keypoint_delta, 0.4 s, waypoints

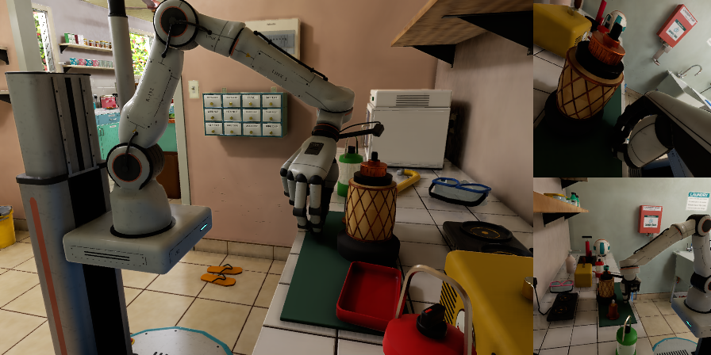R 110 301 708, -1 100 -2, -55 -2 -83, 20, tips 21 46 176, 34 87 178, 9 86 177, -14 61 79, -31 59 72. Base. Camera 342, 0 27 96, 100 1 0

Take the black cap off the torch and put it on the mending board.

R500509500492500487509501513t502511498i499493498m500496499r500500500l501500500 B500500500
